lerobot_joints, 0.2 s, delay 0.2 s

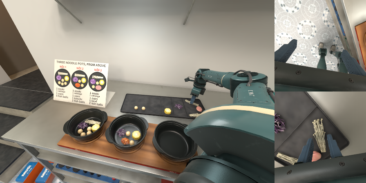R joints 70 81 -94 44 -74 70 -54, 325 -732 32, 2 -1 -100, 25 -97 1, 34. L joints 105 47 -94 87 -80 97 -139, 508 259 242, 0 0 -100, 0 -100 0, 110. Torso joints 380. Base. Head -38 35. Camera 99 -54 525, 65 -51 -57, -62 -79 0
{"right_j1.pos": 69.7, "right_j2.pos": 81.0, "right_j3.pos": -93.8, "right_j4.pos": 43.7, "right_j5.pos": -74.0, "right_j6.pos": 70.3, "right_j7.pos": -54.3, "right_grip.pos": 31, "left_j1.pos": 104.6, "left_j2.pos": 46.5, "left_j3.pos": -94.2, "left_j4.pos": 87.5, "left_j5.pos": -80.3, "left_j6.pos": 96.8, "left_j7.pos": -138.8, "left_grip.pos": 100, "t1.pos": 380.2, "forward.pos": 0.0, "left.pos": 0.0, "turn_left.pos": 0.0, "pan.pos": -38.1, "tilt.pos": 34.9}

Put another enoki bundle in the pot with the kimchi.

{"right_j1.pos": 67.0, "right_j2.pos": 79.4, "right_j3.pos": -94.3, "right_j4.pos": 41.6, "right_j5.pos": -71.6, "right_j6.pos": 68.2, "right_j7.pos": -55.5, "right_grip.pos": 31, "left_j1.pos": 104.6, "left_j2.pos": 46.5, "left_j3.pos": -94.2, "left_j4.pos": 87.4, "left_j5.pos": -80.3, "left_j6.pos": 96.8, "left_j7.pos": -138.8, "left_grip.pos": 100, "t1.pos": 380.2, "forward.pos": 0.1, "left.pos": -0.1, "turn_left.pos": 0.0, "pan.pos": -38.1, "tilt.pos": 34.9}
